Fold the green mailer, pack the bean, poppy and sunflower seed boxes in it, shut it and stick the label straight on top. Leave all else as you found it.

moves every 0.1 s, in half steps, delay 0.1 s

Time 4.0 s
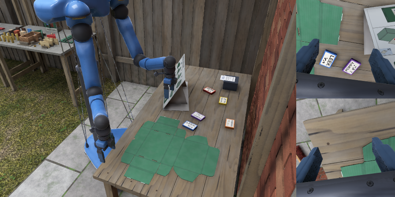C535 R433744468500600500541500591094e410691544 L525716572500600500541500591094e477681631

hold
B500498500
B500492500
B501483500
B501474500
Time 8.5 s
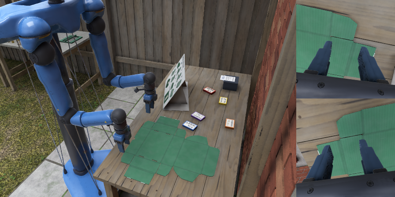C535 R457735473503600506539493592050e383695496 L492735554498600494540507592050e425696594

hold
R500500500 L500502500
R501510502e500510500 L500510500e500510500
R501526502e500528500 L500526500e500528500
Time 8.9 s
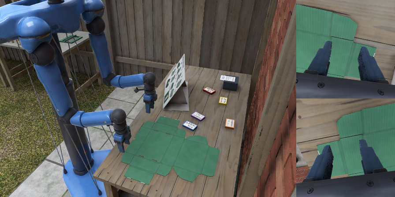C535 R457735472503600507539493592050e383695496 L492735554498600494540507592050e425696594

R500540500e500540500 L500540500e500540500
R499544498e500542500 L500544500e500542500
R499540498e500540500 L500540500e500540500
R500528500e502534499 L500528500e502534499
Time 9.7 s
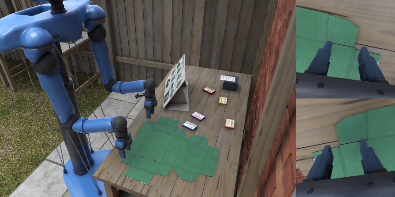C535 R457747472503600507539493592050e383707496 L492746554498600494540507592050e425707594

hold
R498518501 L500518500
R499536503 L501536502
R498550505500502500500 L500552504
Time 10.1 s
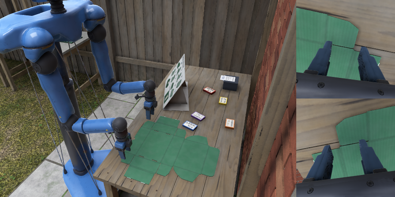C535 R457750472503600507539493592050e382707496 L492749554498600494540507592050e424707594

R498558505 L500558504
R497550504 L499550503
R499534503 L499534503
R499522503 L501524502
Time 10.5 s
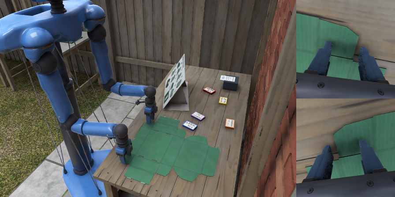C535 R457761473503600507540493591050e380707497 L492761554497600494540507592050e423708595

R498516501 L500516500
R500512500 L500512500
R500510500 L500510500
R500510500
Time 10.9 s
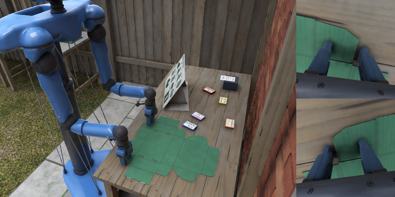C535 R457763474503600506540493591050e380707497 L492763555498600494539506592050e423707595

L500512500499502503500
hold
R500510500
L500510500
R500506500 L500508500
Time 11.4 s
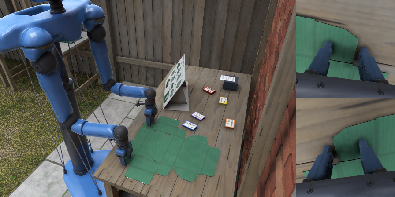C535 R457763474503600506540494591050e380707497 L492763555498600494540506592050e423707595

R499504503 L501504497
R503504510 L497504490
R506502517 L494504483
R506502517502502499500 L494502483
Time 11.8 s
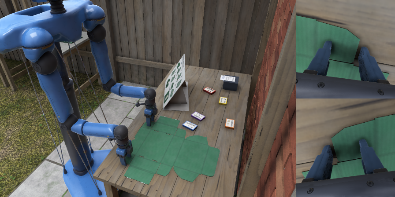C535 R457763475503600506540494591051e380707497 L492763554498600495540506592051e423708595

hold
R503496505502500499500 L496496493
R503488505 L496490493
R503484505 L496484493
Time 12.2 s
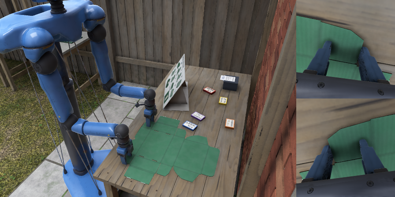C535 R457763476502600505541495591052e380708497 L491763553498600495540506592052e423708594

R502482508 L498480492
R503476510505500497500 L497476490496500502500
R506472513 L494474487495500503500
R507470514507500496500 L492470484491502504500
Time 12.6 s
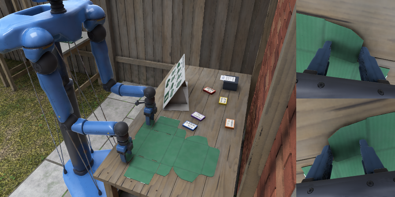C535 R458758476503600506541493591052e380707497 L491758552497600494540506592052e423707594

R509470518511500495500 L490470480489502505500
R510470524517500494500 L489470474486500507500
R512470530519498493500 L488472470482500509500
R514476533521498492500 L486476467479500508500
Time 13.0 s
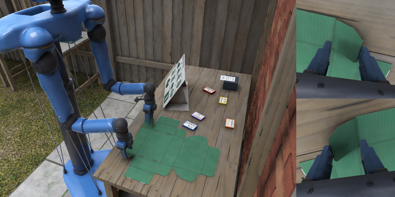C535 R459751479506599513540486590052e381707497 L490751549494599487540514591052e424707594

R516480537522500491500 L484480463478500509500
R519484542524500490500 L481484458477502512500
R520490544524500490500 L480490454477502512500
R521498547522500491500 L479500453477500512500
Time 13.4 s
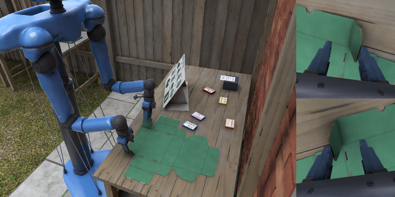C535 R462744486512596526539471588051e382707496 L487744542489596474539529588050e425707593

R523508551521500492500 L477510449479500511500
R523524551517500494500 L477526449486502507500
R521540547 L479540453492500506500
R517556539 L483556461497500504500
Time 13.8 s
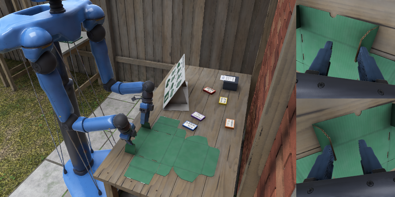C535 R466745497517592537537460584050e382707497 L482745532484592463537540584050e425707593

R517542530500500500486 L490542467500500500486
R509540518496500502500 L492540484503500496500
R502540508494500501474 L496540496506500495474
R497534499494500501500 L499536503
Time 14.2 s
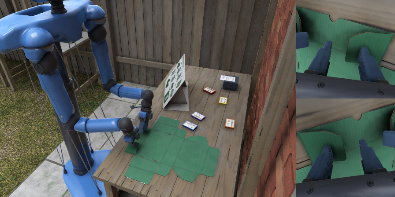C535 R469756502515592536538461584049e382707498 L480755526484592465537539584050e424707593

R497526495495500503478 L503526505504500498475
R499516494 L503516505
R498500492498500501496 L504500507502500499496
R490470476496500500500 L512470523504500498500
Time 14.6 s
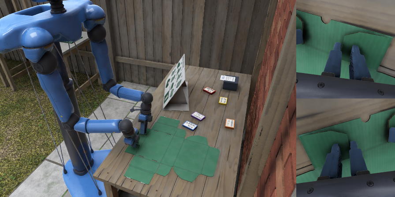C535 R469760501514594532538465585016e382707498 L480760527485593467538536585016e424707593

R488438457492500502506 L525438537507500496506
R503428434489500505500 L550430542513500496500
R527438415486500507516 L579438537517500494516
R552462407484500508500 L604462524517500494500
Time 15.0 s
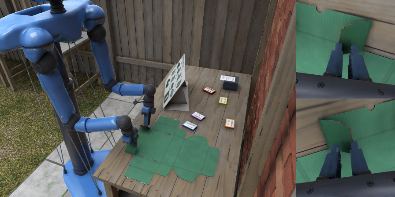C535 R468747490512596526539471587029e384707497 L488747535488596474539529588016e427707592

R571490409484500508507 L616490509515500495516
R583514414486500507500 L620514499513500494500
R584532422487500506506 L614530490513500494506
R584538427488500504500 L612538487513500494500
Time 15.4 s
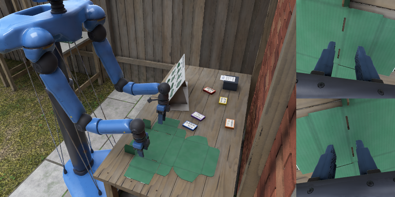C535 R484747470506599516540483590045e403701489 L514747536492598484540517590044e445702583

R583538428488500504505 L607538487511500495505
R569538441490500503500 L589538490508500494500
R554538455494500501500 L570538492506500495500
R546538462494500501500 L559538493504500496500
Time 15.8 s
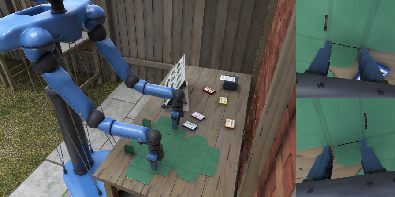C535 R501756456503600509540491591050e423689480 L535756534495600492540509591049e464690574

R530534474 L539534494503500496500
R511534490 L516534496
R502524499 L502524499
R501508502
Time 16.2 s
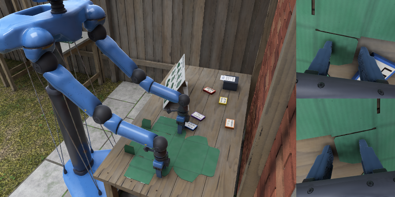C535 R506763452502600507540493591050e434678476 L542763533496600494540507591049e476679569

hold
hold
R503504510500500500500 L496504491
R506504517 L491504482
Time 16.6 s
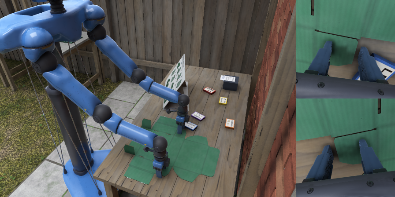C535 R506763452503600506540493591050e434678475 L542763533497600494540507591050e476679569

R508502516 L491504482
R506500513 L495502489
R504496507 L496496493
R504488507 L496490493
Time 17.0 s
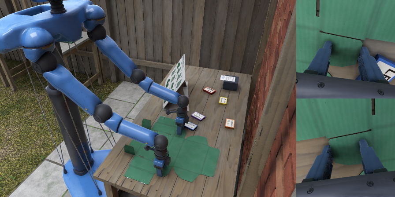C535 R507763454502600505540494591051e435678477 L541763531498600495540506591051e475679568

R502484508 L496484493
R503482510 L496480493
R504478512504500498500 L496476491496500502500
R504472513505500497500 L494472487495500503500
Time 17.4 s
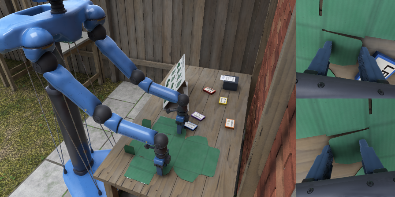C535 R507760454502600505540494591051e433679477 L541760531497600495540506591051e474680569

R506470517509500496500 L492470484491500504500
R508470521511500495500 L490470480489500505500
R511470526515500495500 L488470475485500505500
R512472530519500493500 L487470469481500507500
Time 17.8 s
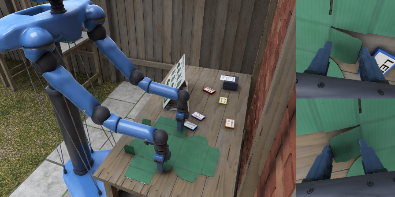C535 R508753456505599510540489591051e431682478 L540753528495599489540512591051e472682570

R513476536520500490500 L485476465480502510500
R515480539520500490500 L484480463480502510500
R517486543521500489500 L481486458477500507500
R518490545522500485500 L480490454473498504500
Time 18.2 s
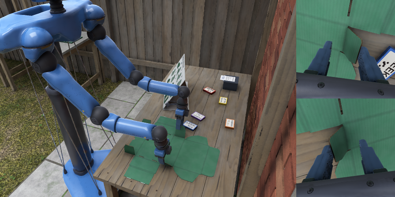C535 R511746462511597522539475588051e430682478 L537746522490597477539525589050e472682571

R520500548520502481500 L478500451474498502500
R521510552516504483500 L477510449476496501500
R521526552511504486500 L477526449481496498500
R520542548505506488500 L479544453487496495500
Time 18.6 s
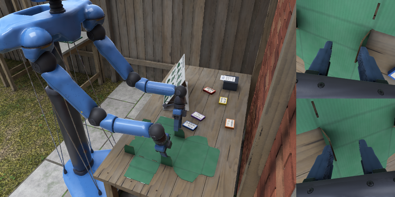C535 R515742472524592532537461584049e427686480 L533742512492592461537539584048e468686572

R517558539499506489500 L483558461494494492500
R519544533495504489486 L490542467496494488486
R505540520493502495500 L491538482500498491500
R499536507493500499474 L493538495504500494474
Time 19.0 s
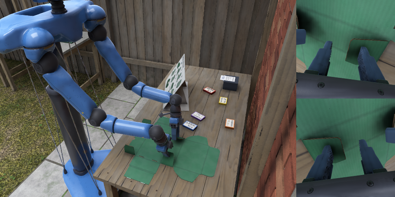C535 R519753480531590529537460584050e424690485 L530753504499590457537540584049e462690571

R497532499495500503500 L499532503507500496500
R498526496495500503484 L503528505505500497470
R499516494 L504516504502500499500
R498502492499500503497 L502504508501500502494
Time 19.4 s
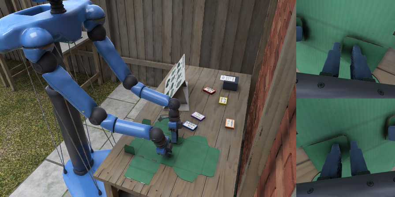C535 R518759480530592525537464586020e425689486 L529759505502592461538536585019e462689569

R491476478501498511500 L508476521507504510500
R482446464501494520503 L512446538514506515504
R463432456498492523500 L508430556519506515500
R439434454495494522513 L493434575521506512513
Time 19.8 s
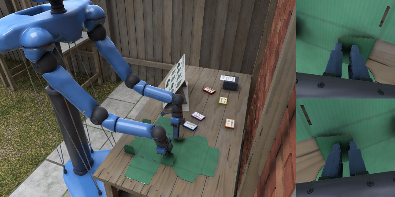C535 R515752474520594526538468587017e427687483 L531752511494594467538533587016e466687569

R419450458491496518500 L479450588520504504500
R407472457486498512508 L468472597518502496521
R405500449484500508500 L473498603515500495500
R413520441486500507507 L484520604513500496507
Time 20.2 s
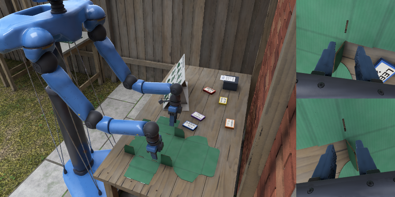C535 R497743464509598518539480590038e420692482 L527743530492598481540521589037e461692576

R421534434487500506500 L493532604513500496500
R425540434489500505505 L498538599513500496505
R430546439489500505500 L498546595512500496500
R437550449491500504500 L496552582510500497500
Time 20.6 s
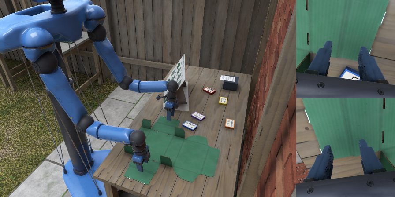C535 R480751450505599510540489591050e408698482 L526751553496599490540511591049e453698585

R461546470495500503500 L497546548505500497500
R488534488 L499534516
R499518498 L501518502
hold
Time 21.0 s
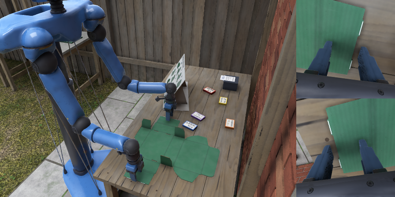C535 R473760444503600506540493591050e402700482 L525760562497600493540507591049e450700588

L499498498
hold
hold
R500500500
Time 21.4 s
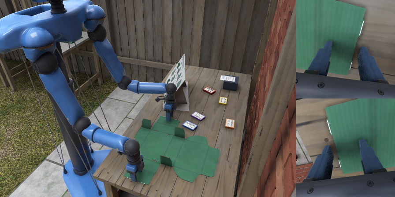C535 R473760445503600506540493591050e402700482 L525760562497600493540507591049e450700588

R502506499 L500506500
R500514500 L500514500
R500518500 L500518500
R499514498 L500514500
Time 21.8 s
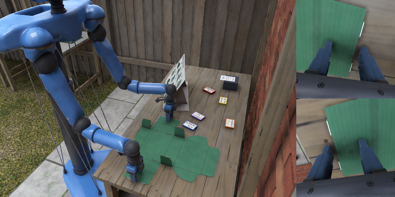C535 R473762445503600506540493591050e403700482 L525762562497600493540507591049e450700588

R502508504 L496508496
R505502515502500499500 L493504486498500501500
R508502521 L490502480
R508502516504500498500 L491502482496500502500
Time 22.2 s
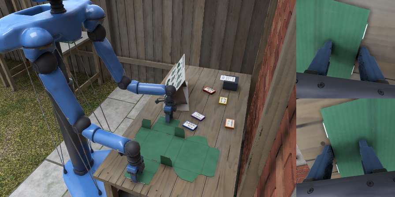C535 R474763446503600507540493591050e403700482 L524763560497600493540507591050e450700588

R507498514 L493500486
R507494514 L492496484
R508490516502500499500 L494490483
R506488517502500499507 L492486484498502501507
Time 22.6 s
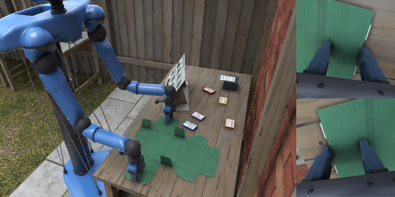C535 R474763447503600506541494591053e403701482 L524763559497600494540506592053e449701588

R507486519498498501500 L492486484502500499500
R507486519491498504500 L491486482509500496500
R508486521486500507500 L490486480515500495500
R509486522481500507500 L489488479521502492500
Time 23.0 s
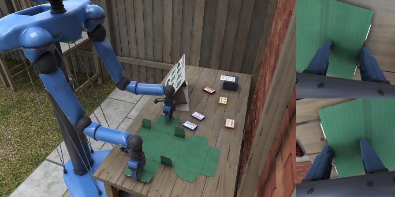C535 R474759447499600496541504591053e403701484 L524759559502600503540496592053e449701586

R510488524477500512500 L488490477524502490500
R510490524473500513500 L488490477528500488500
R511492526471498514500 L488490475530500488500
R511494526469498513500 L488494475531500487500
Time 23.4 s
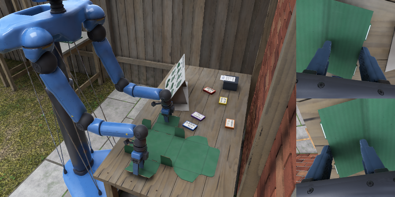C535 R475755449488596473539529587053e406700489 L523755557512596527538470588053e447700581

R510498524470500512500 L488498477530500488500
R509502522477500512500 L489502479522502491500
R507504519486500507500 L491504482515500495500
R505506515495500503500 L494506487506500499500
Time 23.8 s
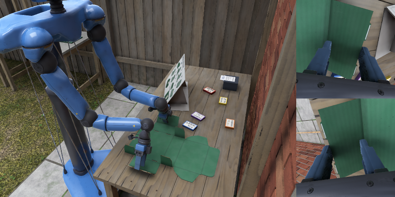C535 R477752453479585451534553577052e410699494 L521752553522585548534447578052e446699575

R501502506504500500500 L497504495497500504500
R497492495515500495500 L500494504487500506500
R488486477528500488490 L508486521475500512490
R481482458540500482484 L518482540463500516485
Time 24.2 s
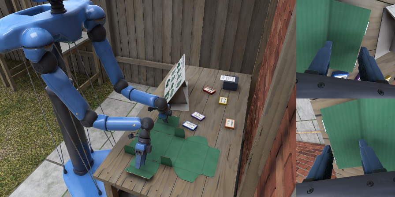C535 R477751452481587456535548580050e410699494 L521751554520587545535451580050e446699575

R477486449547500479467 L520484550457500517468
R475492450550500480500 L520490553456500520500
R479508453550500480468 L524508548460500522467
R482532455549500478500 L527532540465498524500
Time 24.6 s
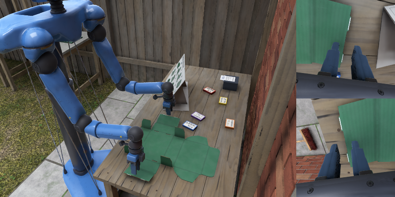C535 R471749441496599490540511591017e404700485 L526748565506599515540484590018e448701584

R487540464542500481490 L521540530475498521489
R491530478530500488500 L515532517487500513500
R495516489516502492500 L506518508495500507500
hold
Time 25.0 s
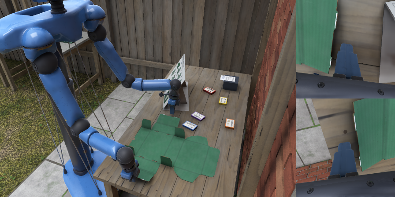C535 R469756435508598518540481590000e402699475 L530756570492600499540504591000e456698589

L499500503
L501500502500500500500
L500500500
hold
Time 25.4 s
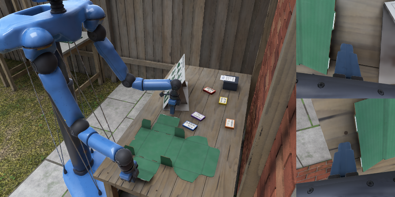C535 R469756435509598519540479589000e402699475 L530756571491600498540505591000e457697589

hold
R500500500
hold
hold
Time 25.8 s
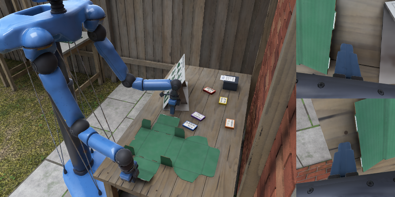C535 R469756435509598519540479589000e402699475 L530756570491600498540505591000e457697589

R504518503504498498500 L502518495496500506500
R504536504507500496500 L501534488492500511500
R505534506 L500530487487500511500
R506522508 L496520487482500509500
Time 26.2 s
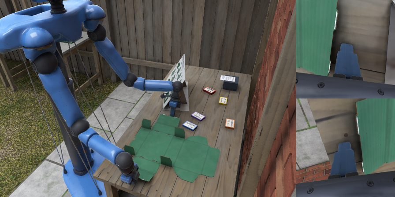C535 R469761435510597522540476589000e402698474 L530761569486599494540511591000e460696589

R508508521 L490508485482500504500
R510498529 L485500483481500498500
R511488526500498500500 L483490484485498492500
R508480521 L483482488491496487500
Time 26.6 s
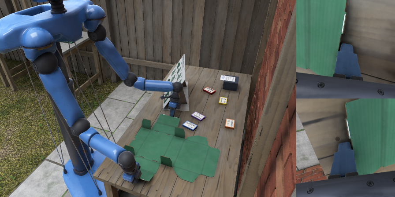C535 R472763440510597522539476589000e403699476 L528762565485597481539524589000e460696590

R506474517495500503500 L484474486501496488500
R505472520489500505500 L487472482510500493500
R508470521487500506500 L490470480513502496500
R510468524486500507500 L489470479515500495500
